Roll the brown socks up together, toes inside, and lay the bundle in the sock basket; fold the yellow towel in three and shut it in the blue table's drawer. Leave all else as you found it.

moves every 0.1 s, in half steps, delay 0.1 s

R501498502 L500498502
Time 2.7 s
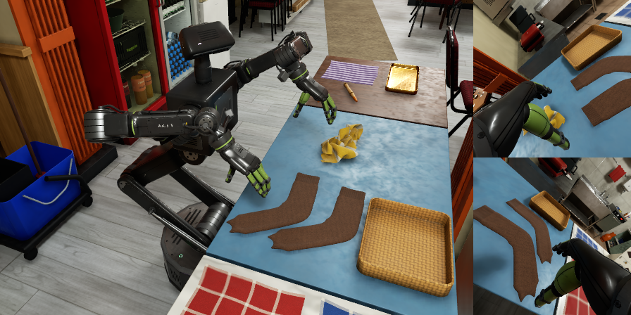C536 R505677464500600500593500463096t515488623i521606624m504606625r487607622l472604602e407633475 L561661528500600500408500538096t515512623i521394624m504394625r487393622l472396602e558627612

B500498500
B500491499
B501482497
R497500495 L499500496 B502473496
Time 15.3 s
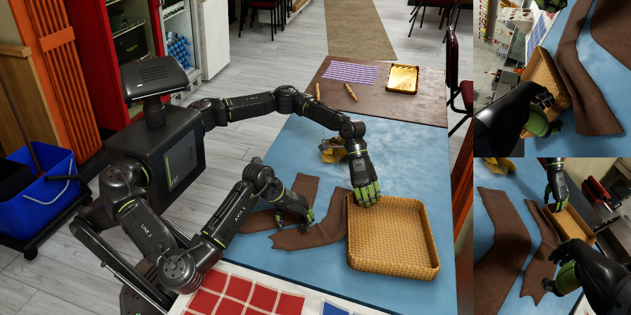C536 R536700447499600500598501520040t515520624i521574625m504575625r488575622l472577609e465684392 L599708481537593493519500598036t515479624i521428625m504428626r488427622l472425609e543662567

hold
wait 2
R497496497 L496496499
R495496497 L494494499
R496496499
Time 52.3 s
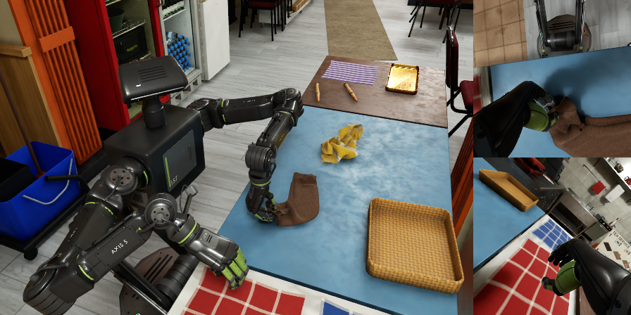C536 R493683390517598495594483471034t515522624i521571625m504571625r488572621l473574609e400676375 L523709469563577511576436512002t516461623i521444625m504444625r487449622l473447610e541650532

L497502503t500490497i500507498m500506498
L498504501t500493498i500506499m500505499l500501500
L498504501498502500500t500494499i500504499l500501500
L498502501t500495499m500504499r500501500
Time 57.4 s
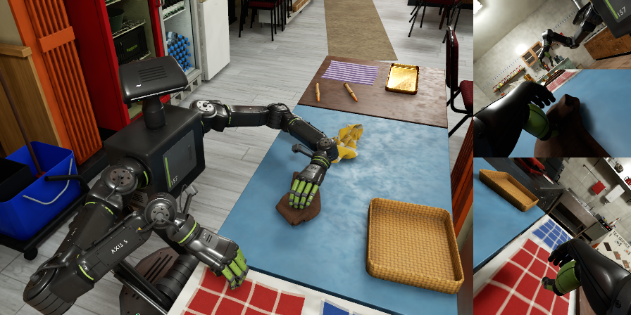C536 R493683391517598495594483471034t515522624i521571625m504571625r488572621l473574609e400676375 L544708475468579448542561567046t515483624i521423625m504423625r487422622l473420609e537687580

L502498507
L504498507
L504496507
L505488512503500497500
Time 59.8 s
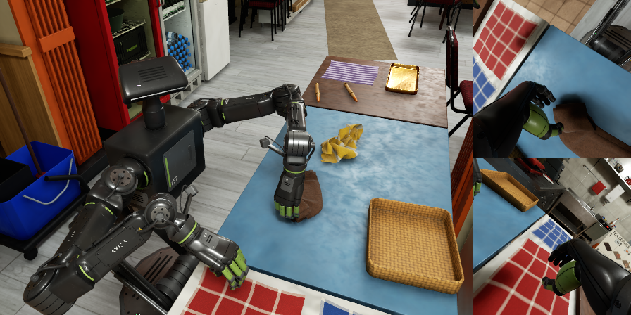C536 R493683390517598495594483471034t515522624i521571625m504571625r488572621l473574609e400676375 L537697464532585542551447568047t515484625i521422625m504422625r487422622l472419609e540647534

L493522521511550488500e499500496
L493524519511544490500e499500496
L500530515508530494500e502508499
L505540512503514497500
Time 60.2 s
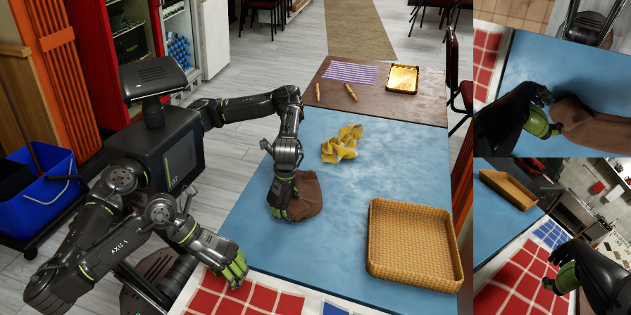C536 R493683390517598495594483471034t515522624i521571625m504571625r488572621l473574609e400676375 L537702468554578533566437541048t515484625i521422625m504422625r487421622l472419609e540647533

L514534512
L519522515500500500500
L519510515
L516502512
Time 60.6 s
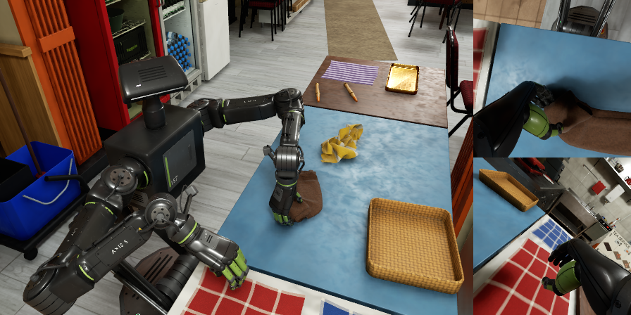C536 R493683390516598495594483471034t515522624i521571625m504571625r488572621l473574609e400676375 L540708470555577532567436538048t515484625i521422625m504422625r487421622l472419609e542651535

Lt500501500
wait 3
Lm500499501
Lt500498500i500501501m500500501r500501500
Lt500495500i500505501m500504501r500505500l500504500
L501500502t500495500m500505500
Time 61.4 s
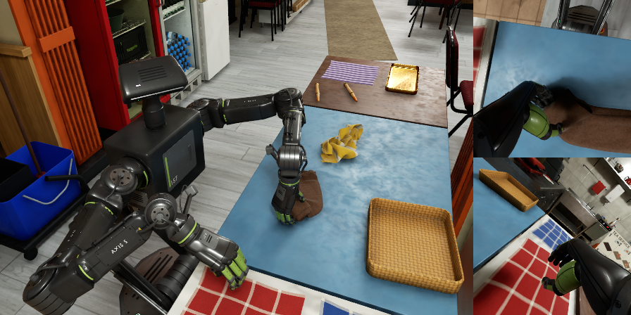C536 R493683390517598495594483471034t515522624i521571625m504571625r488572621l473574609e400675375 L542709471555577532567437538048t515485625i521422625m504422626r487421622l472419609e542651536

Lt500495500i500506500m500506500r500505500l500504500
Lt500495500i500507500m500506500r500505500l500504500
L498498501t500495500i500507500m500506500r500505500l500504500
Lt500495500i500507500m500506500r500505500l500504500
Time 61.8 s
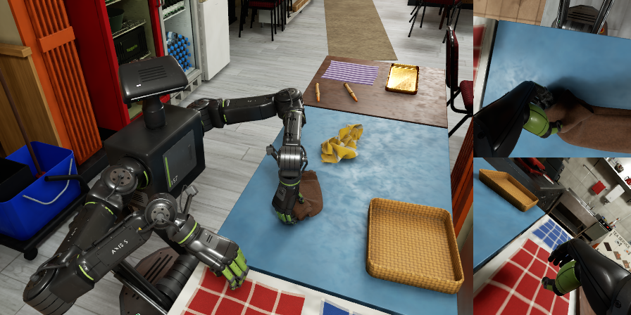C536 R493683390517598495594483471034t515522624i521571625m504571625r488572621l473574609e400675375 L542709471555577532567436538035t515479625i521429626m504428626r487428622l472424609e542651536

Lt500495500i500507500m500506500r500505500l500505500
Lt500495500i500507500m500506500r500505500l500505500
Lt500495499i500507499m500506499r500505500l500505500
Lt500495499i500506499m500506499r500505500l500505500
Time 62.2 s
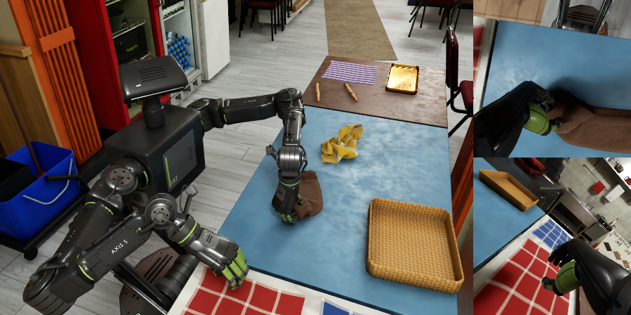C536 R493683390517598495594483471034t515522624i521571625m504571625r488572621l473574609e400675375 L542709471555577532567436538023t515474625i521437626m504435626r488433622l472429609e542651536

Lt500495500m500506500r500505500l500506500
Lm500504500r500505500l500506500
Lt500497500r500505500l500506500
Lt500495500r500503500
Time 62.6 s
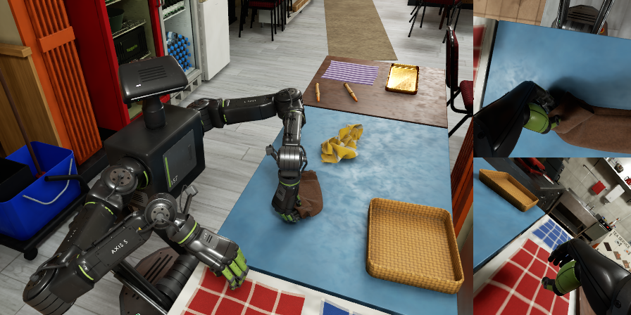C536 R493683390517598495594483471034t515522624i521571625m504571625r488572621l473574609e400675375 L542709471555577532567436538010t515468625i521443625m504443626r487440622l472437609e542651536

Lt500490497i499505499m500503499r500507500l500508500
Lt502476490i499513495m500508497
Lt504467484i498519492m500511495r500506500l501506500
Lt503474488i499515494m501509496
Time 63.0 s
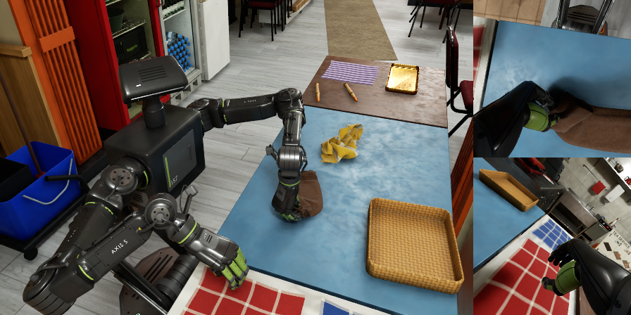C536 R493683390517598495594483471034t515522624i521571625m504571625r488572621l473574609e400675375 L542709471555577532567436538004t515463624i521444625m504444625r487447622l472445610e542651536

Lt503478491i500513495m501507497
L500500502t503482493i503512496m501506498r500502500l500502500
L498502501t501486495i500510497
L498504501t501490497i500507498m500505499
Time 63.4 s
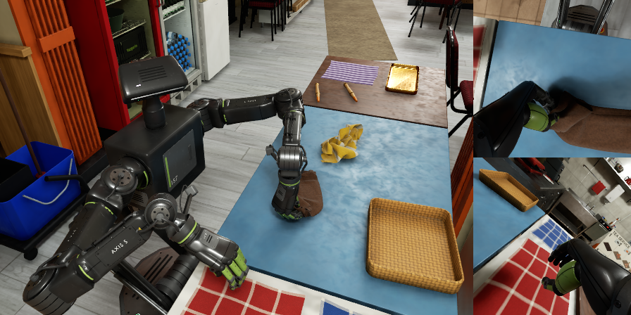C536 R493683390517598495594483471034t515522624i521571625m504571625r488572621l473574609e400675375 L542709471555577532567436538003t515462624i520444625m504445625r487450622l473448610e542651536

L498504501t500492498i500506498m500504499
L498502501t500494499i500505499r500501500l500501500
L498502501t500495499i500504499
L498502501t500495499
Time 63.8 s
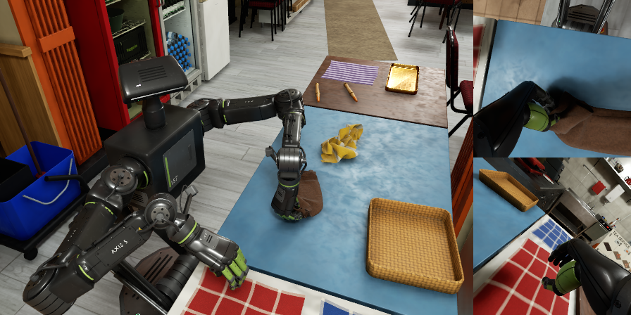C536 R493683390517598495594483471034t515522624i521571625m504571625r488572621l473574609e400675375 L541710471555577532567436538004t515464624i521445626m504445626r487451622l472449610e542652536

L498502501t500495499r500501500l500501499
L498502501500500498500t500496499i500503499m500503499
L498502501
L498502501t500496499
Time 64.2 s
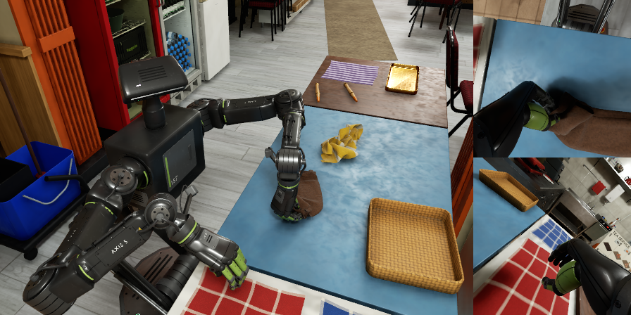C536 R493683390517598495594483471034t515522624i521571625m504571625r488572621l473574609e400675375 L541711470556577532567436538004t515465625i521446626m504446626r487452622l472451609e542652535

L498502501
L498500501498500501500
L501490504494496509500t500496499
L509476506487490517500
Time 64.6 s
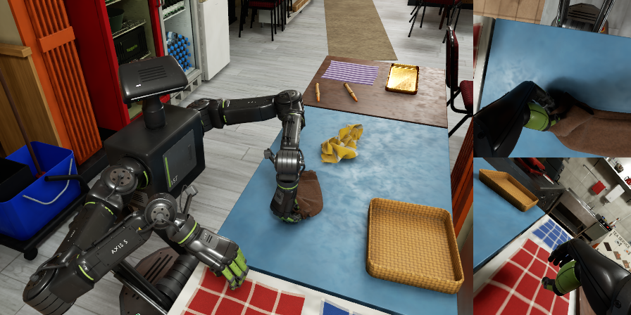C536 R493683390517598495594483471034t515522624i521571625m504571625r488572621l473574609e400675375 L541711470556577532567436538004t515465625i521446626m504446626r487453622l472451609e542652535

L516460508481484528500
L524446512472476538500
L532446518467468541500
L541458527464464538500e505522580
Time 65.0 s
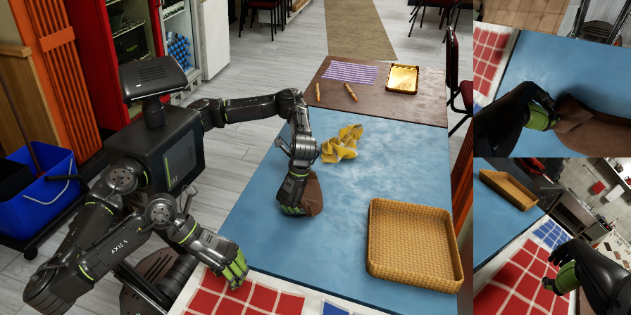C536 R493683390517598495594483471034t515522624i521571625m504571625r488572621l473574609e400675375 L543704471535590525572457554004t515465625i521446626m504446626r487453622l472451609e544655544

L544470532463460534500e499524586
L543478535463458532500
L536490538460458529500
L528500538456458526500
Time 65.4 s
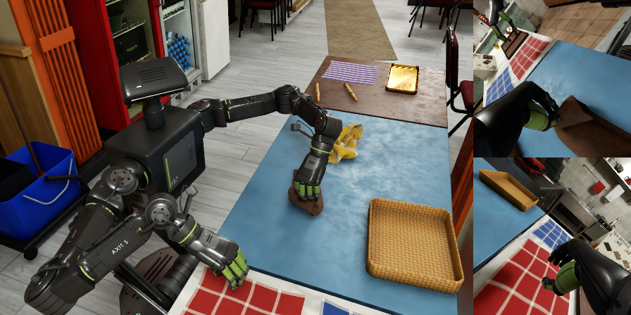C536 R493683391517598495594483471034t515522624i521571625m504571625r488572621l473574609e400676374 L551697477505600504559494581004t515465625i521446626m504446626r487453622l472451609e544661563

L519512538453460521500t500497499
L515518539452462519500
L509528537452464519500
L505540536451466514500e443548587
